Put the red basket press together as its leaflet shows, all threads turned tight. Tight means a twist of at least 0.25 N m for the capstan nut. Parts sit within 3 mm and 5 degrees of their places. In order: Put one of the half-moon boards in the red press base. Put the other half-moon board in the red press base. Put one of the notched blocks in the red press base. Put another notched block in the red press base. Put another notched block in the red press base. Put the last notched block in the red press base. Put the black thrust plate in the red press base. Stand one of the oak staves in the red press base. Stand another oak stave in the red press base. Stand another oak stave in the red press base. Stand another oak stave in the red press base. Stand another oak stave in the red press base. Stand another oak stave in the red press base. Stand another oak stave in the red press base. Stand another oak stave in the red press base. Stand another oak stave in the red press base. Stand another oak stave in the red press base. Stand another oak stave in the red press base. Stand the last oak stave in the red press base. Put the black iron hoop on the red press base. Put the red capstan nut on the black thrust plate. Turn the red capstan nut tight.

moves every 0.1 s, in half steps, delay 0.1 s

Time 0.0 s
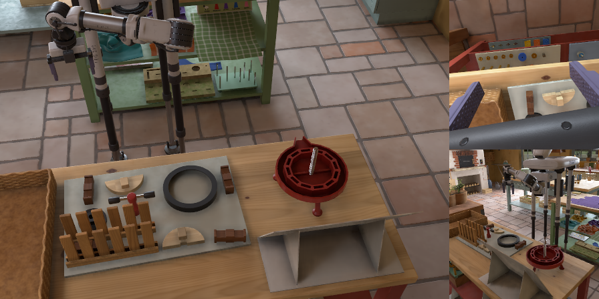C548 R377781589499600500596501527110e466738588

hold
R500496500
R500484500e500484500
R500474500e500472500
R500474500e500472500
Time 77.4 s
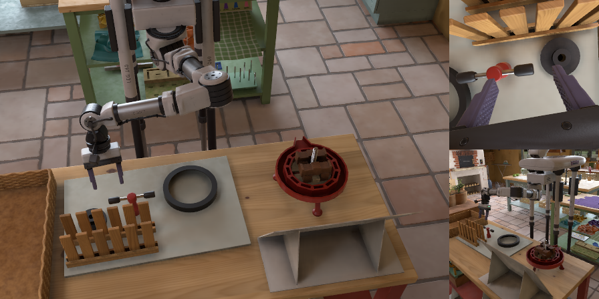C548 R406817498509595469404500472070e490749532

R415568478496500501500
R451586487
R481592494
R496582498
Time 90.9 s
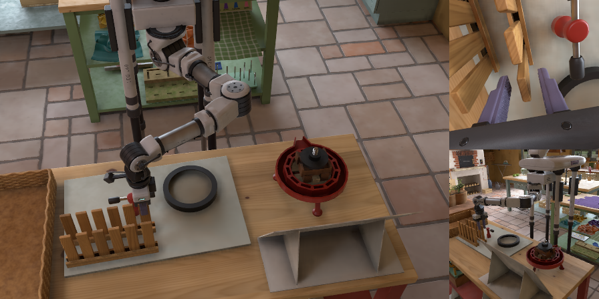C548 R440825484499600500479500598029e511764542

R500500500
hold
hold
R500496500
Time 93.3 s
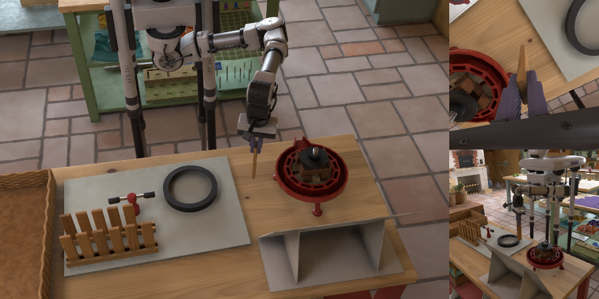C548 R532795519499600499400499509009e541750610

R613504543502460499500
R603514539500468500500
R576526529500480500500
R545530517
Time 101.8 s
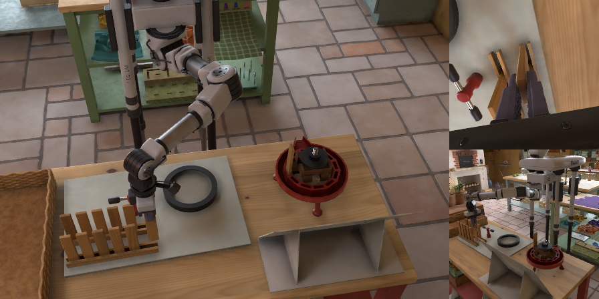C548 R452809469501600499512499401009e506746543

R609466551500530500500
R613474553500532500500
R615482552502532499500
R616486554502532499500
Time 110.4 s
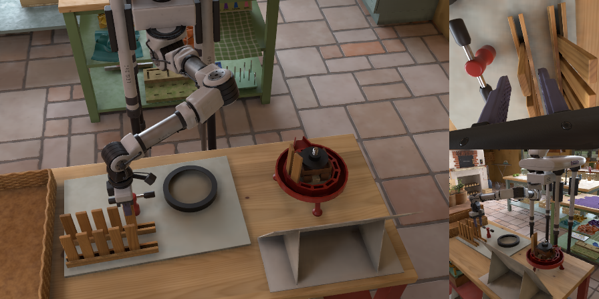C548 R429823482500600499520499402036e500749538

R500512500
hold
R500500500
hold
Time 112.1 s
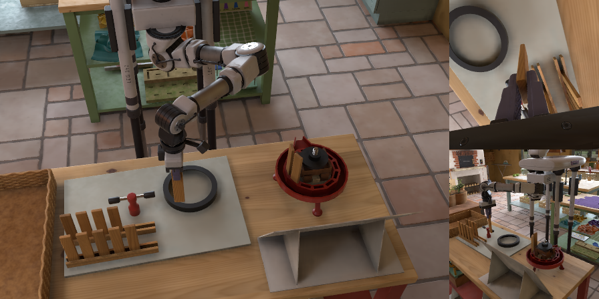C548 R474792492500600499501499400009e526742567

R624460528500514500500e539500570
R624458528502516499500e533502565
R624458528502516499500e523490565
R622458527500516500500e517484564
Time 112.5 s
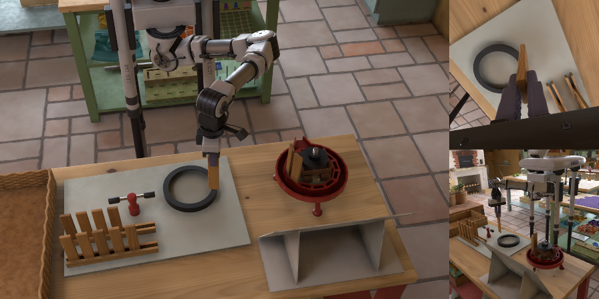C548 R500783498500600500490500401009e533742581

R622458527499516498500
R623458526499516498500
R624458528502514499500
R624458528502514499500
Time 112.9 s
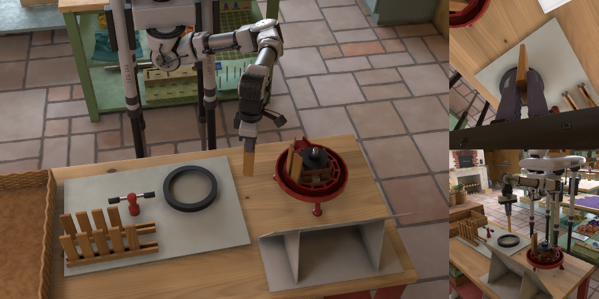C548 R527774504500600499479499402009e536740591

R624458528499516498500
R624460528499516498500
R623468526500514497500
R619476524500512497500
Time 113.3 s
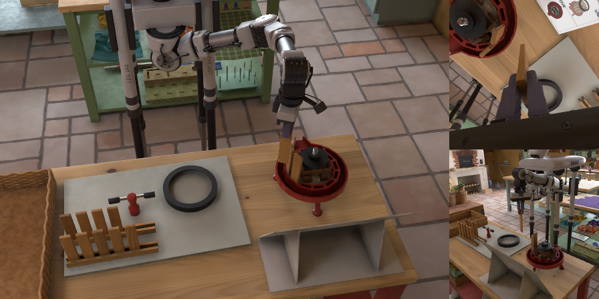C548 R553766510500600499468499405009e536739594

R596498519
R567524513500504500500
R536560506
R514594502
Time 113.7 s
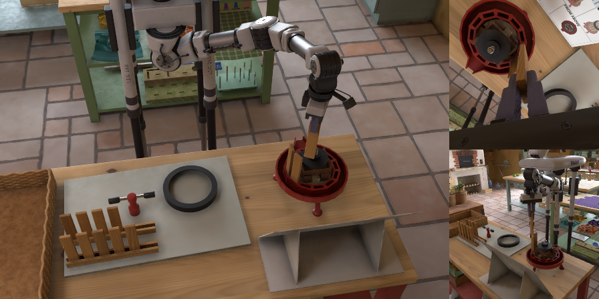C548 R568770513500600499464499407009e537742593

R502616499
R500620497
R499604498
R500578500
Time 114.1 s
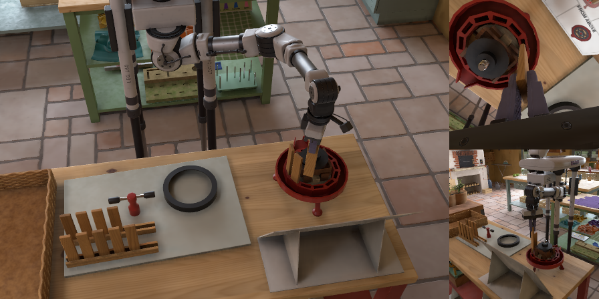C548 R568794513500600500464500407009e541753598

R500544500
R500516500
hold
R500500500
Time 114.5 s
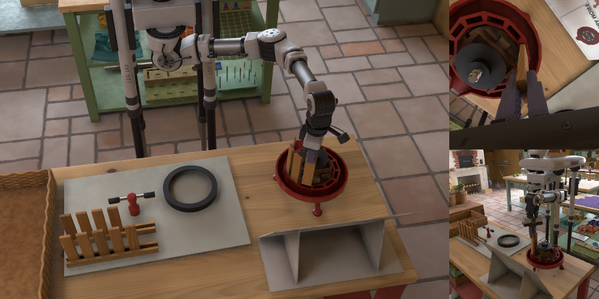C548 R568800513500600499464500407009e542756599

hold
R500504500
R500508500
R498510501503500500500
R498510501
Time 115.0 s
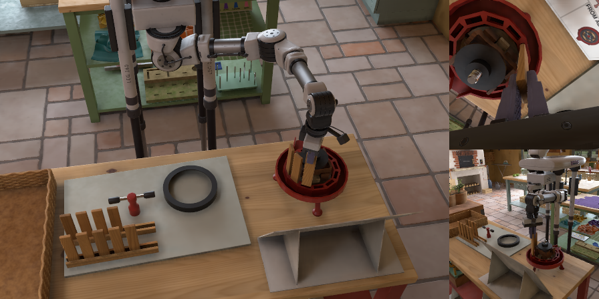C548 R568801513500600500464500407009e542756599

R499512498
R500512500
R500512500
R500512500
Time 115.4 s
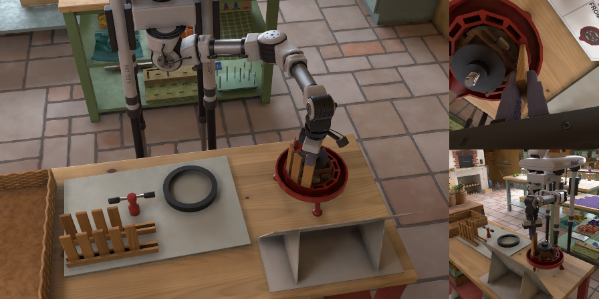C548 R568804513500600501464501407009e542758599

R500512500
R500510500
R500512500
R500512500
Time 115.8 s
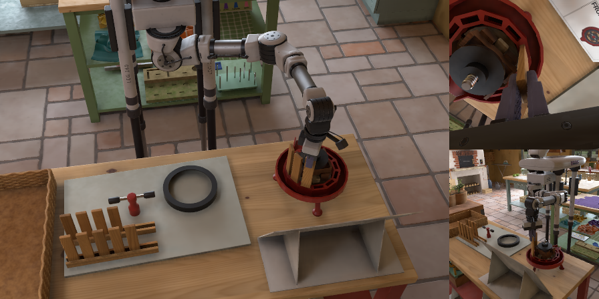C548 R568806513500600501464501407009e542759599

R500512500
R500512500
R500512500e503516500
R500510500e501512502
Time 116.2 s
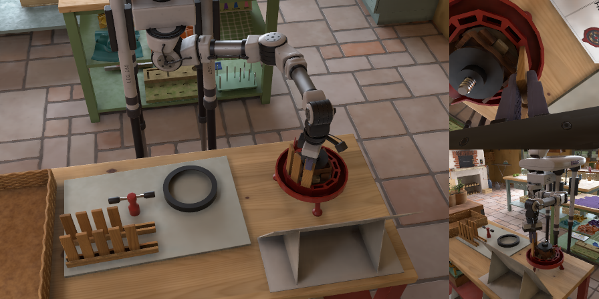C548 R568809513500600501464501407009e543761599

R500510500
R500508500
hold
hold
R500502500500500500517
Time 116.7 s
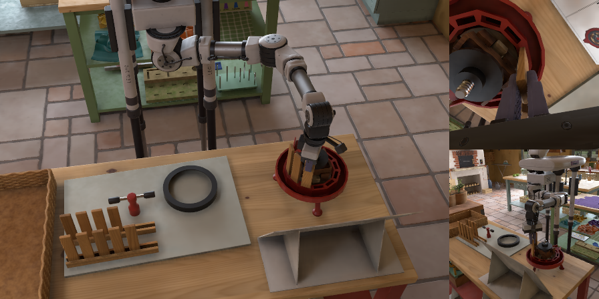C548 R568810513500600501464501407009e543761599

hold
hold
hold
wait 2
R500490500
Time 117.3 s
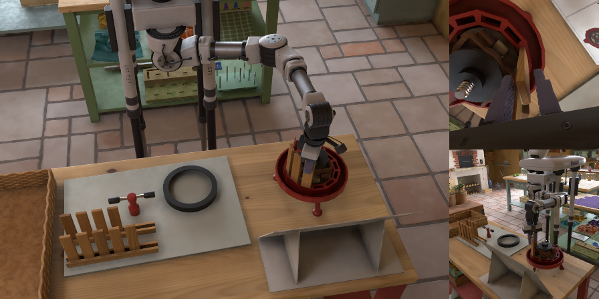C548 R568811513500600501464501407026e543762599

R500466500
R493444498
R480432493500498500500
R457438485500496500500
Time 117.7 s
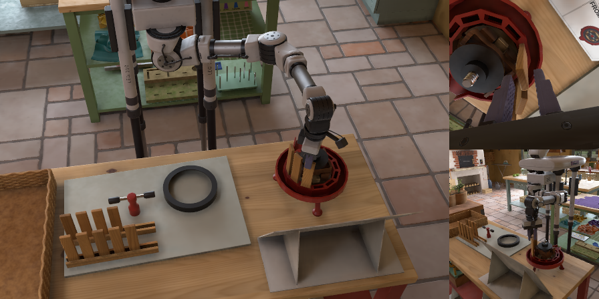C548 R567801512500600500465500406026e542757598

R423456472500492500500
R394478461500490500510
R380492454500488500500
R377504454500486500500
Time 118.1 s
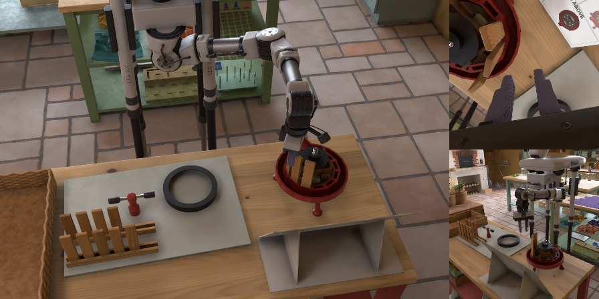C548 R547794505501600500471500404029e540752594

R375510455500484503500e491502457
R377510456500484503500e488502449
R375510455500484500500e482498441
R375512455500484500500
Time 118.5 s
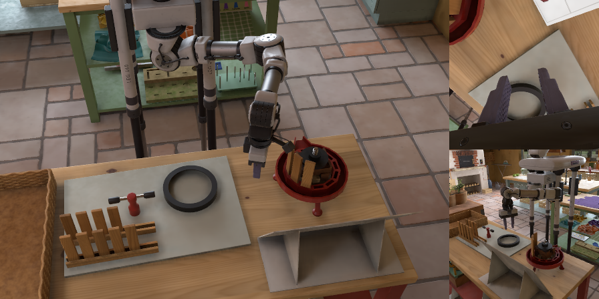C548 R520796495500600500483500402036e537752584

R377512454500484500500
R377512454500484500500
R375510455498484501500
R375510455498484501500
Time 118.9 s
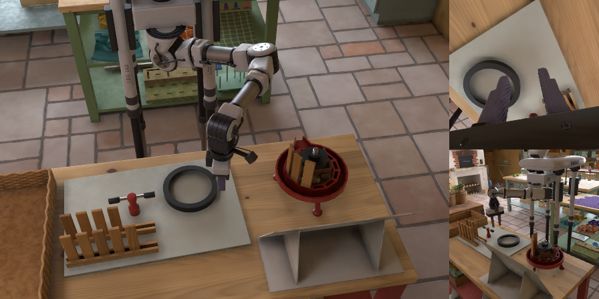C548 R494799486501600500494500400036e530750569

R377510454500484500500
R377510454500486500500
R377512454498486501500e435504421
R377512454498484501500e429508423
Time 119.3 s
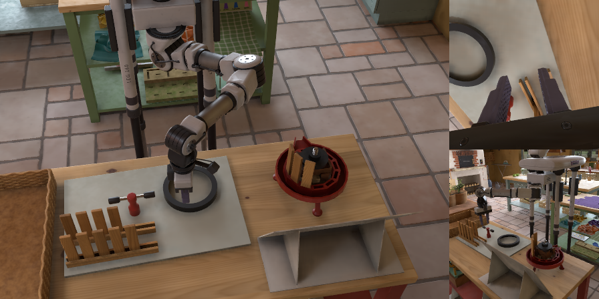C548 R468801476501600500506500400036e517749552

R377514454500484500500e420508425
R378518455499486498500
R384524456497488500500
R401532463498490501500
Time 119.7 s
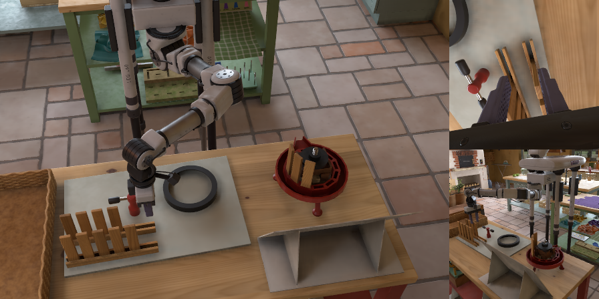C548 R442805467501600500516500401036e500751537

R432540475
R463538487
R488520494
hold
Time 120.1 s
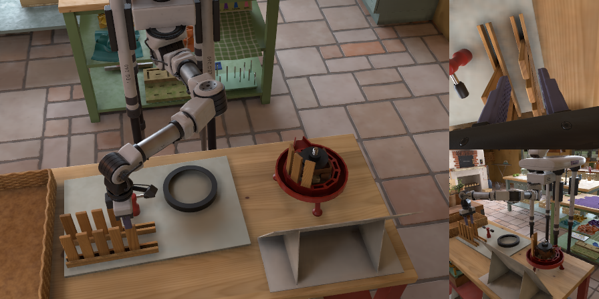C548 R432812463501600500518500402036e492755532

hold
R500500500
R500506500
R501520502500498500500
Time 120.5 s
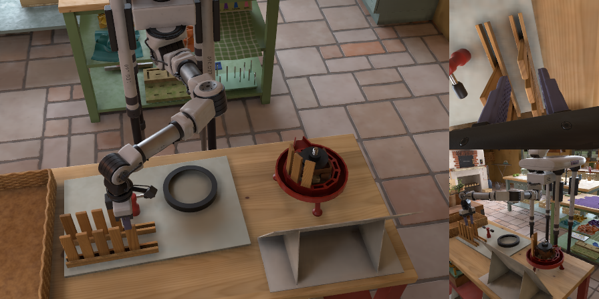C548 R432812463501600500518499402036e492755532

R504534502
R503544500
R502546499
R500542500
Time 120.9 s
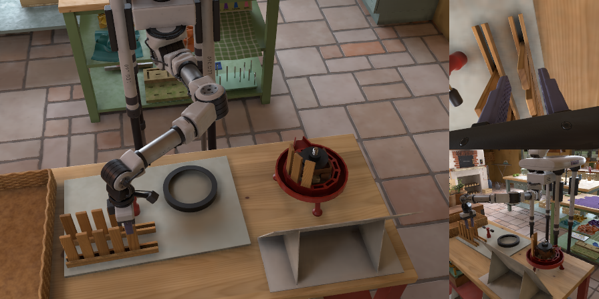C548 R433821464501600500519500402036e493759532

R500530500500500500464
R500516500
hold
hold
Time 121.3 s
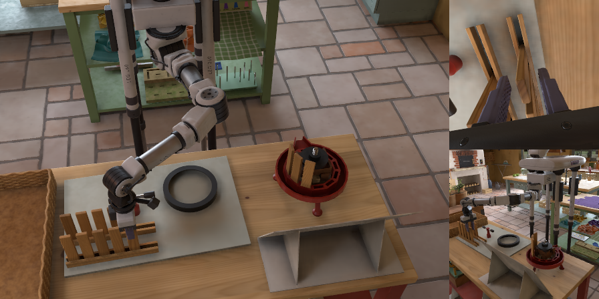C548 R433825463501600500519500402025e493761531

hold
hold
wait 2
R500490500
R500466500
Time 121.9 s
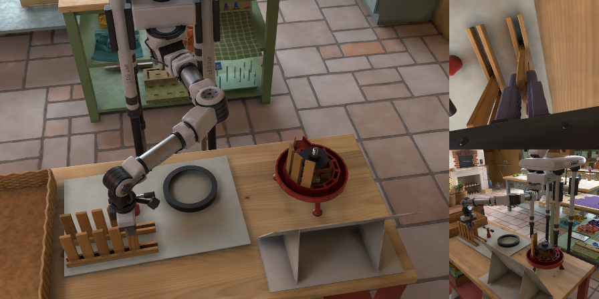C548 R433825464501600500519500402009e493760531

R507442502
R523424511
R549420519
R579426527
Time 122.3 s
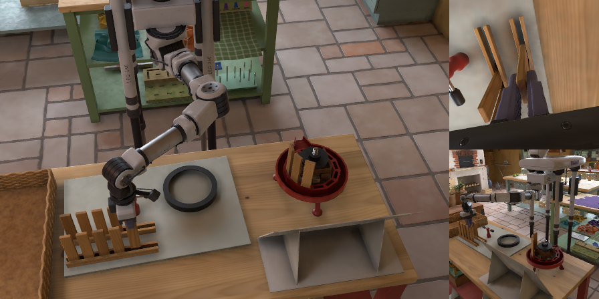C548 R436812465501600499519499402009e497753535

R604438533e572474554
R614448538500502500500e578482562
R617456541
R618460540
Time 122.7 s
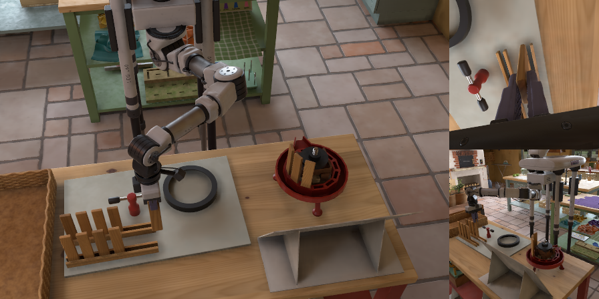C548 R458799472500600499519499402009e513748548

R619462541
R618462540
R618462540
R618460540
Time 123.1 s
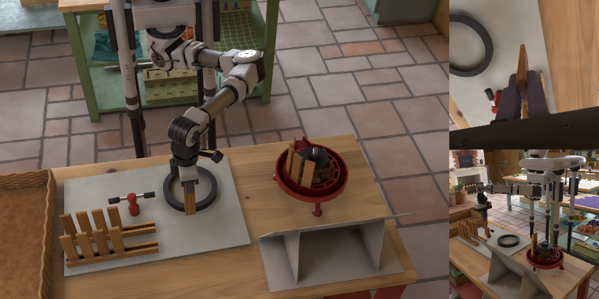C548 R483791480500600499518499402009e525744563

R619462541502502499500
R621462540
R620462539e526498556
R618460540
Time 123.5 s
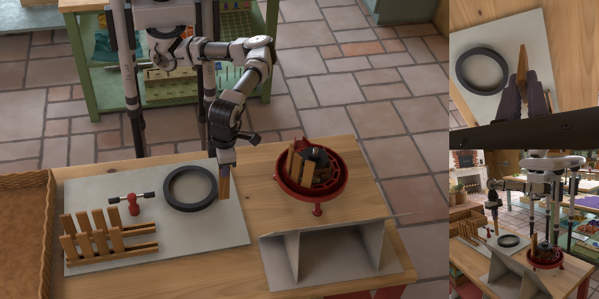C548 R508783489501600500517499402009e531743576

R618462540
R620460539
R620462539500502500500
R618462540
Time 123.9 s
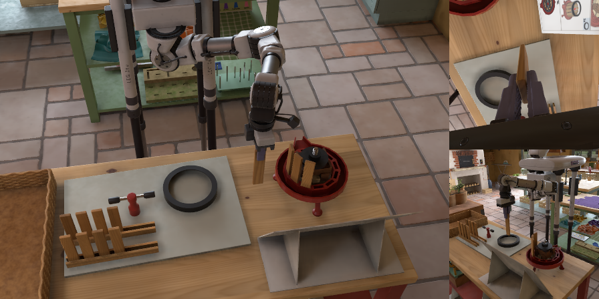C548 R534774497500600500517499402009e534741585

R618462540
R621464540
R620468539
R614476538
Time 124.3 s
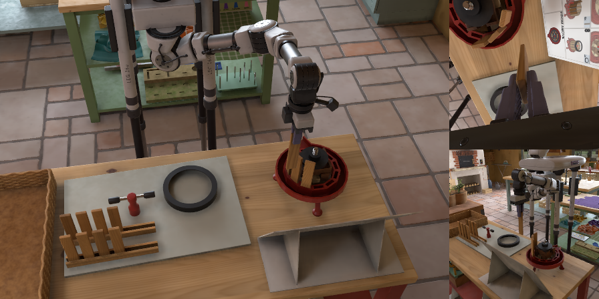C548 R559767505500600500517500401009e534739587

R600492531
R571520522
R543550511
R520584503
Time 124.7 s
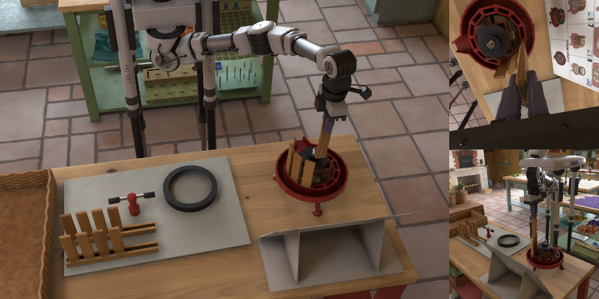C548 R577768511500600500517500401009e534741585

R507608500
R500620500
R499610498
R500586500
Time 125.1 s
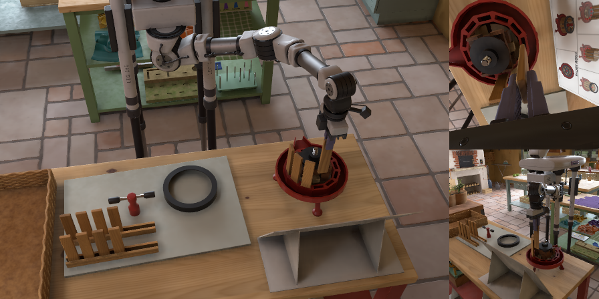C548 R579790512501600500517500401009e540752592

R499556498
R500528500
hold
hold
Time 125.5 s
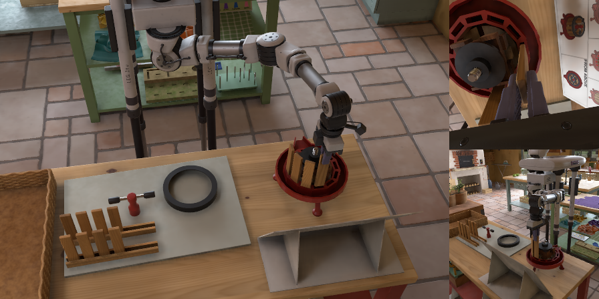C548 R579800511501600500517500401009e541756593

hold
R500502500
R500508500
R498512501
R500512500
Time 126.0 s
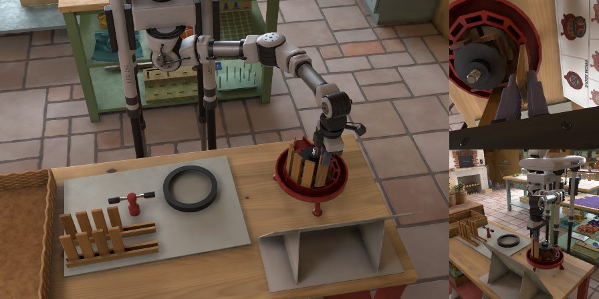C548 R579802512501600500517500401009e541756594

R501510502
R500512500
R500512500
R500512500
